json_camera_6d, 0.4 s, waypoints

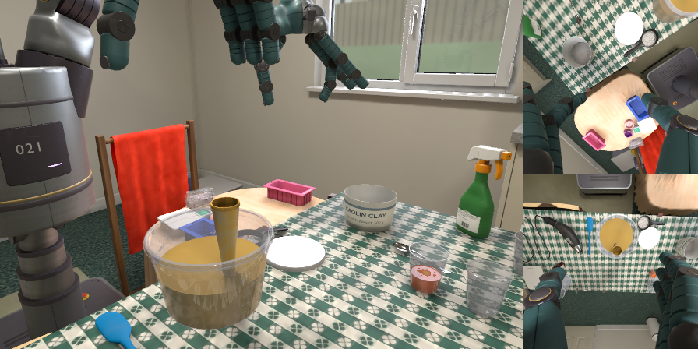R -91 -176 498, 2 95 31, 67 -24 70, 202, tips 0 -119 232, 37 116 235, 0 116 235, -37 116 235. L 100 -215 952, 6 97 22, -98 10 -18, 124, tips 0 85 232, 37 -162 208, 0 -68 235, -37 -162 208. Camera 1195, -2 -95 -31
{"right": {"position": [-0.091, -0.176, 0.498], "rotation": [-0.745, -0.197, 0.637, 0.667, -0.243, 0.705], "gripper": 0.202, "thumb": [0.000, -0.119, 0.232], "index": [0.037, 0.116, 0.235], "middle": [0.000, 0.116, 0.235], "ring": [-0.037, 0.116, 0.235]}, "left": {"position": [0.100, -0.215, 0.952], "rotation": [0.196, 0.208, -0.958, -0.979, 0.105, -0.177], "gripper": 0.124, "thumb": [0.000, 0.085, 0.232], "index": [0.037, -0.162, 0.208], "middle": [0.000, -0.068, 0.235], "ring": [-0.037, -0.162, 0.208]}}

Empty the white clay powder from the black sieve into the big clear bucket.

{"right": {"position": [-0.091, -0.176, 0.498], "rotation": [-0.745, -0.196, 0.637, 0.667, -0.244, 0.704], "gripper": 0.202, "thumb": [0.000, -0.119, 0.232], "index": [0.037, 0.116, 0.235], "middle": [0.000, 0.116, 0.235], "ring": [-0.037, 0.116, 0.235]}, "left": {"position": [0.081, -0.148, 0.930], "rotation": [-0.042, 0.177, -0.983, -0.998, 0.040, 0.050], "gripper": 0.093, "thumb": [0.000, 0.069, 0.232], "index": [0.037, -0.164, 0.207], "middle": [0.000, -0.049, 0.235], "ring": [-0.037, -0.164, 0.207]}}
